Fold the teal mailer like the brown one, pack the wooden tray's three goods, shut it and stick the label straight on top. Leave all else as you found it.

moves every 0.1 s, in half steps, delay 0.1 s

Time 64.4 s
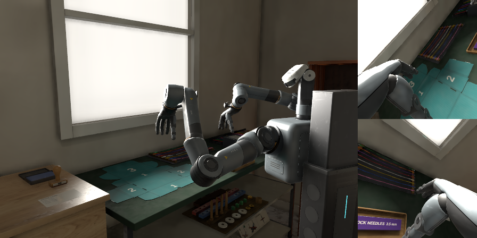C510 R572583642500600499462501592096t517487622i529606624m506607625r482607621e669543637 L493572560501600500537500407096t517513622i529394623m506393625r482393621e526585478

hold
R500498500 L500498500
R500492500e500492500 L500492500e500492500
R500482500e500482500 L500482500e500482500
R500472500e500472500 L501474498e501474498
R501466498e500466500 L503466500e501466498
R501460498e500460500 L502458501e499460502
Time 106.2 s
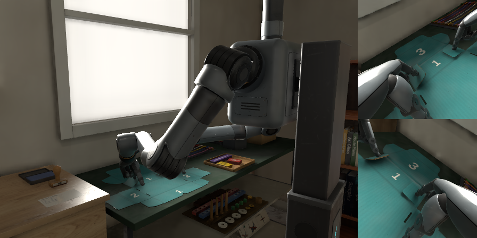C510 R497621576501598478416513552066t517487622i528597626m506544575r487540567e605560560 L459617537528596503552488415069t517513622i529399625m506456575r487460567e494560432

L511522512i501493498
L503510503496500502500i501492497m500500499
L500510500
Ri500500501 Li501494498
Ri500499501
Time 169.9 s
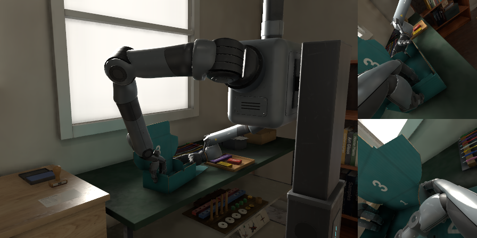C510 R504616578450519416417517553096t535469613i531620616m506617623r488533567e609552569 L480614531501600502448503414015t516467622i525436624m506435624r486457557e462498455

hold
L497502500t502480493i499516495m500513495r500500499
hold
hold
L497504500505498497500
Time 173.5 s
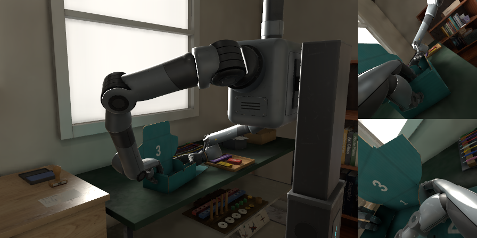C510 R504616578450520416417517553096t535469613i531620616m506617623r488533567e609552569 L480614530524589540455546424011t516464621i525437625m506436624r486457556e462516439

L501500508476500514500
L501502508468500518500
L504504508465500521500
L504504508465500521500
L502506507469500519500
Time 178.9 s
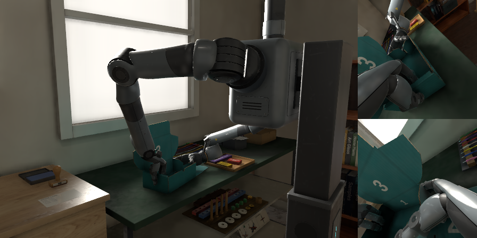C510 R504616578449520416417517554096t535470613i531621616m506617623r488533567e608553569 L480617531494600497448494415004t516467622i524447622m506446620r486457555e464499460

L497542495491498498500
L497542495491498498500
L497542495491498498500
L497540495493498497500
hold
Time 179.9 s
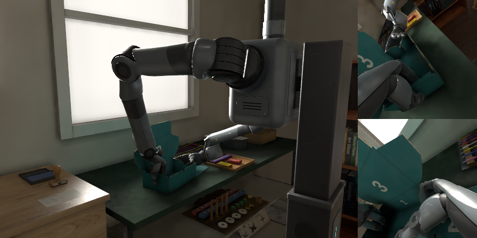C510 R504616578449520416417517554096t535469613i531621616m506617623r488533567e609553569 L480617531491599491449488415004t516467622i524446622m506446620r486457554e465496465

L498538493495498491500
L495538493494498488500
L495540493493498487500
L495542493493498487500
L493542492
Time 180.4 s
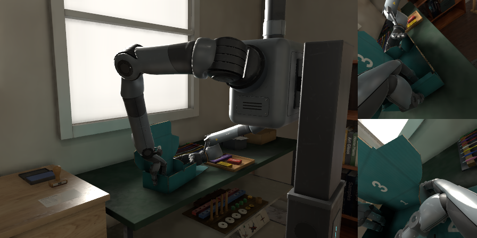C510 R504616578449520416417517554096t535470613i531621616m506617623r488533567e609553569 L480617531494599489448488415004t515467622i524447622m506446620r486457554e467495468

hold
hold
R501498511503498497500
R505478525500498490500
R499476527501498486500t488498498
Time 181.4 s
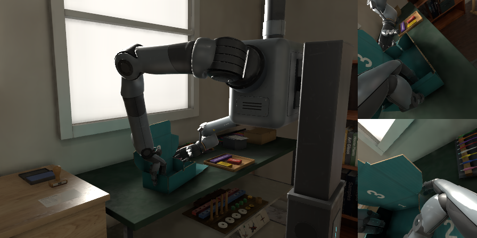C510 R503610583458528414420534550096t520470614i530618618m506617623r488533567e609543578 L480617531495599489448488415004t516467622i524447622m506446620r486457553e467494468

hold
L493506505498500499500
hold
hold
L501508496t504475490i499510497m500507498
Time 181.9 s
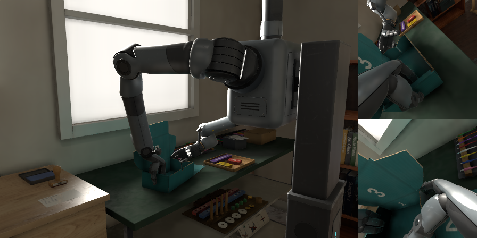C510 R502611583457528414421535550096t520470614i530618618m506617623r488533567e609543578 L479617533494599489448487416004t516465622i524444623m506444621r486457555e467494468

hold
hold
R496502499500500497500 L503524490498498493500
R497500500499500494500 L505542481496498489500
R514496524506498489500 L506542477
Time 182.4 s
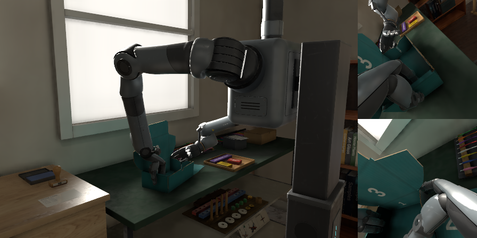C510 R503610583458529414421536550096t520470614i530618618m506617623r488533567e609542579 L479617532497599490448489415004t516465623i524445623m506446621r486457554e467494469

R535492562511492483500 L508534481495500496500
R556478599519490480500 L510526485496500499500
R569464615527488483500e515442533 L510516488499500502500
R556468587522490489500 L510514488
R523486535
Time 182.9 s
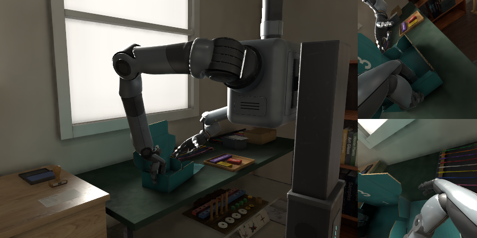C510 R516605605469547417422538551096t520470614i530618618m506617623r488533567e611532584 L480617532495599490449488415004t516465622i524445623m506445621r486457556e466494467

R502498504 L505514491
hold
R497502500
hold
R503500500504498498500t497521509i498484507m500486502r499507499
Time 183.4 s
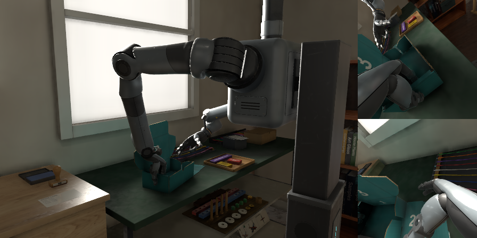C510 R517604606471549418422538550096t520470614i530618618m506617623r488533567e612530585 L480617532495599490449488415004t516465622i524444623m506445621r486457556e466494467

R513500497514496496500t497526510i498479507m500481502 L503508493
R528498494528492491500t497526508i498480505m500481501 L502506491500502497500
R546498491543484486500t499517503i499487501m500488500 L499506489
R557496487552480480500t500511501i499488500m500488500 L493506484498504499500
R558496480556480479500i499488500m500488500 L485506477498508499500
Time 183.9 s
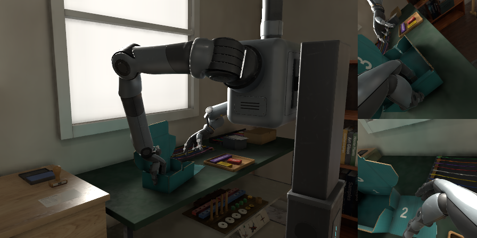C510 R525604606483570431421532552079t517498623i528594625m506595624r487540566e619522587 L480617531495599490447489416004t516465622i524444624m506445622r486457556e466494466

R551500475555480480500i500495500m500495500 L479506475498510499500
R541506469549480483500t500502498i500496500m500495500 L477506474498510499500
R535514464547482484500t500504499i500499500m500499500 L478506477500510500500
R532520464543484486500t500508501i499493500m500493500r500501499 L479506478500510500500
R527526470537486489500t500502500i500499500m500498500r500501500e528534481 L479506475498510499500
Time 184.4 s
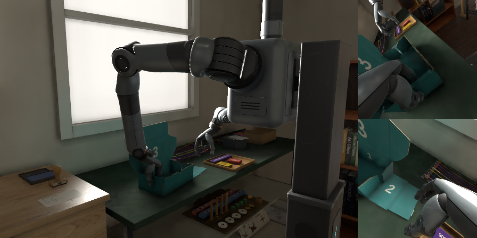C510 R539607599506595470416521550061t517506624i527584625m506585625r487540566e631508587 L475617526494599490440489421004t517464622i524443624m506444622r486457556e466492467

R519532480528490491500t500504500i500498500m500498500 L477506474498510499500e494506488
R510534490515494494500t500501499i500502500m500502500r500500501 L481508479498508499500t503476490i499511495e493510484
R501530498506498499500 L487508484498506499500e494510488
R499518502m500501500 L492508488e498506496
hold
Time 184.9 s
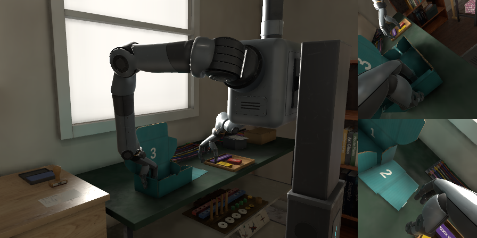C510 R543614596512598487414517548056t517510623i527583625m506583625r487541567e635516584 L470617521494599491434489426004t517464622i524443623m506444622r486457556e465492464

R499500502
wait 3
R498500499
R500498497
hold
hold
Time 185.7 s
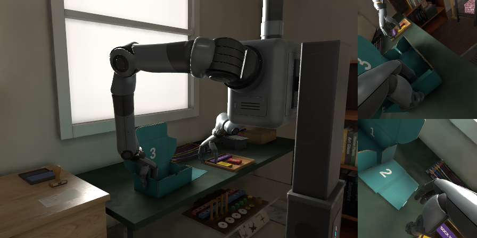C510 R543614596512599487414516548056t517510623i527583625m506583625r487541567e635516584 L470617521493599491434489426004t517464622i524443623m506444622r486457556e465492464

L499508494501498498500t502478491
L499510494510494490500t501489496i500505498m500504498
L498514490517490485500t501500500i500499500m500500501e477550433
L498514490512490489500t500500499m500498500e484540443
L499514492503494497500t500500499i500497501e495518481
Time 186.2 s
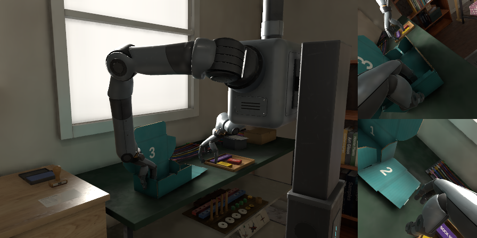C510 R543614596512599487414516548056t517510623i527583625m506583625r487541567e635516584 L470617521499600499437498422007t517467623i524444623m506445622r486457555e462498454

L504514498497498500500t500501500i500497501m500497500
L507512503494500501500t500502500i500496500m500496500
L507508503494500501500t500508501i501490501m500489502r500501505
L504508501494500501500t501515500i501484501m500484502r500503507
L504510501494500501500t501522500i502481501m500480502r500502509
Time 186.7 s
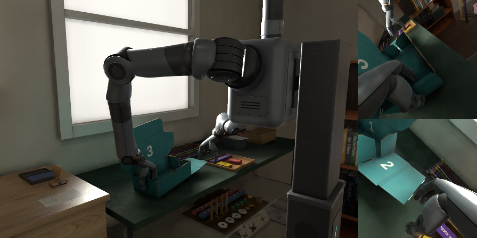C510 R543614596512599487414516548056t517510623i527583625m506583625r487541567e635516583 L471618521497600496438496421017t516472623i525438624m506438622r486457555e463497456

L503508503496500502500t500516500i501484500m500484501r500501512
L505502507497500503500t500508500r500500507
L506500505496500502500t500501500r500500503
L506500505496500502500r500500499
L506502505495500503500m500499500
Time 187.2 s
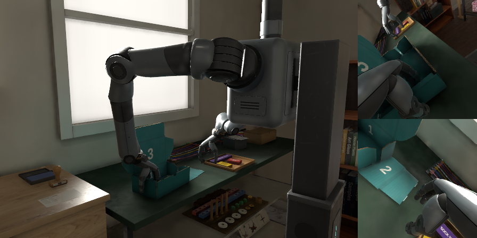C510 R543614596512598487414516548056t517510623i527583625m506583625r487541567e635516583 L472619522495600492438491422058t517491623i527417625m506417624r487459568e464496460

L506504505
L503504505497500503500
L506508505
L512512504499500502500
L510514503
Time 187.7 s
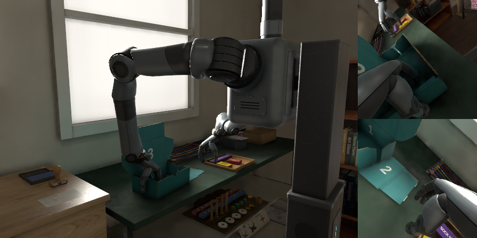C510 R543614596512599487414516548056t517510623i527583625m506583625r487541567e635516583 L473620524493599489439487422058t517491623i527416625m506416624r487459567e465496464

R499502502 L506516505
R497514507500498500500 L502516504t500498500
R491526514500494500500 L502522501t500498501
R491522511 L500522500t500497501
R495510506 Li500498501
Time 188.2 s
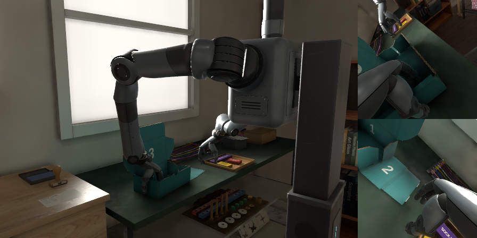C510 R543617597512599488413516546056t517510623i527583625m506583625r487541567e633518584 L474622524493599490439488422059t516493623i527418624m506417624r487459567e465498464

Lt501494501i500497501
Lm500498501
Lt501493501
Li500497500m500499500
R498504506 Lt501494500i500497500
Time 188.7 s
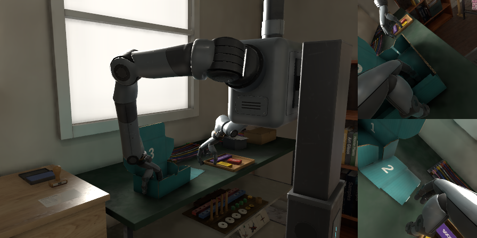C510 R542618597512599488413516546056t517510623i527583625m506583625r487541567e633519584 L474622524494599490438489422059t517492624i527417625m506416625r487459567e465498464

R498504509 Lt501494500i500497500
R497504507498500499500 Li500497500
hold
Li500496500
Lm500500501
R496504505 Li500496501
R492510507500498500500
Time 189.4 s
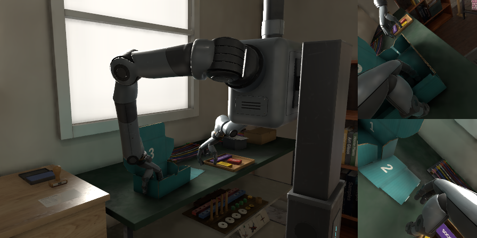C510 R542618598512598488413517546056t517510623i527583625m506583625r487541567e633519584 L474622524493599490438488422057t517490624i527417624m506416624r487459567e465498464

R488518508500496500500
R481526510500496500500
R480528512500494500500 Lt500496500i500495500
R484522510
R488516508498496499500
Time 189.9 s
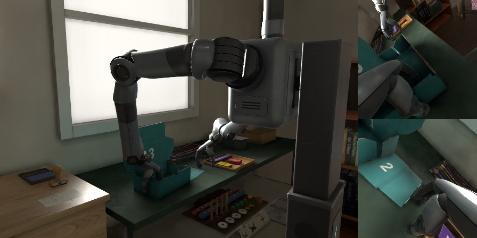C510 R539622599512599488411516543056t517510623i527583625m506583624r487541567e629522584 L474622524494599491438489422056t517490624i527418625m506416625r487459567e465498464

R495514506i500502500m500503501 Lt500497501i501494500
Rm500504501 Lm500499500
Ri500505500m500506501
Ri501506500 Lt500497500
R499512502i501507501m500507502
R495510496i501507501m500508502 Li501494500
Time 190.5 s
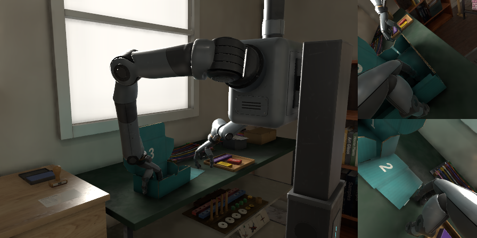C510 R538623600512599489410516541053t517510623i527580624m506580624r487541567e628523584 L474622524493599491438489422057t516490624i527417625m506416625r487459567e465498464

R490510490i501507501m500508502
R489510486
R490510487m500507501
Ri500503499 Li501493500
R493510492
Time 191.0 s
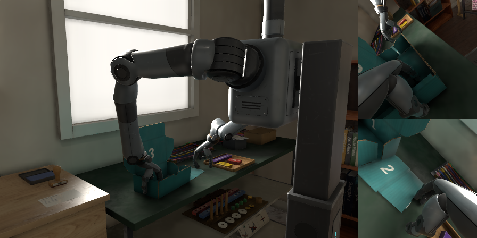C510 R537622598512599489411516542058t517510623i527585625m506584624r487541567e627524584 L474622524493599491438488422057t516491623i527417625m506416624r487459567e465498464

Ri500502499m500505501 Lt501496501
Li501492500
R493506492i500501500
R495500493 Lt501495500
R494492495489498504500i500500501
R495486496475498515500m500502501 Lm500500501
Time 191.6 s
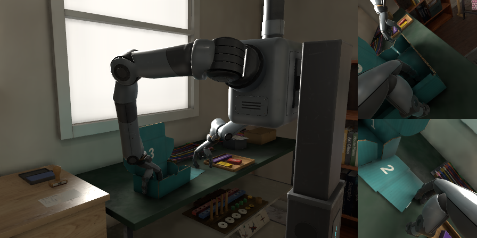C510 R537622598513599489411516542059t517510623i527586624m506586625r487541567e627524584 L474622524494599490438489422058t517491624i527417625m506416624r487459567e465498464

R497484497465496523500i500499500m500497499 Li501492500
R495486493471498523500m500495499
R490488490478498521500e489464514
R492492488481498518500i500499500e483468515
R492496491482500516500i500500501e488482508 Li501491500
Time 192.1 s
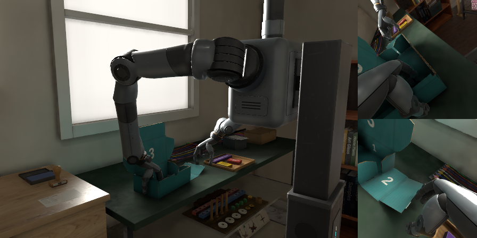C510 R536618598496595468409510540057t517510623i527583624m506584625r487541567e627514587 L474622524494599491438489422057t517490623i527417625m506416625r487459567e465498464

R486500479485498519500i500501500e501508498
R470502455487492526500i500501500
R459498436496482530500i500503500
R461486427509470533500i501507501 Lt500496501
R460480429522456536500i501509502 L502522501
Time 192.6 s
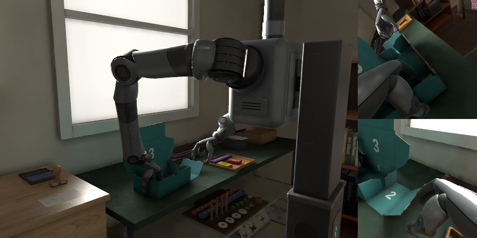C510 R531613594475588460408490537054t517510623i526577623m506584625r487541567e631517585 L474622524493599491438488422057t517491623i527417625m506417625r487459567e465499464

R454476442531444541500i500505501 Lm500498500
R449464458532436546500 Lt500496500
R446468459529432547500i500498500e457580468 L503522503
R437482451525432539500 Lm500500501
R430498446524434525500i500497500 Lt500498500
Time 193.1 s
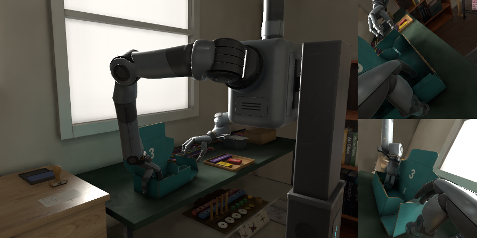C510 R519604578458584465415450482058t517510623i527586625m506583624r487541567e632540573 L474622524494599491438489422057t517489624i527415625m506415625r487459567e465499463

R432514447526440509500 L503522503
R443530456529448493500t500502501
R457536468537458476500t500503501 L502522501t500498500
R471538482550470461500 Lt500498500
R483530496549482462500t499503500e446458531
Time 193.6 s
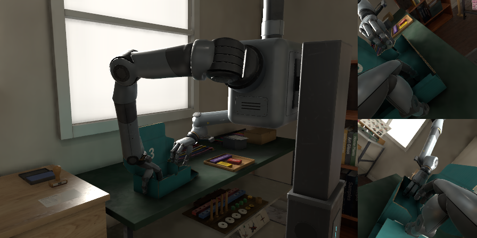C510 R504609565478594473442466426057t517510624i527583625m506583625r487541567e603542579 L474622524494599491438489422057t517490624i527416625m506416625r487459567e465499464

R492514504526494480500
hold
Lt500499500i501492499
hold
Rt500499500 Lm500499500
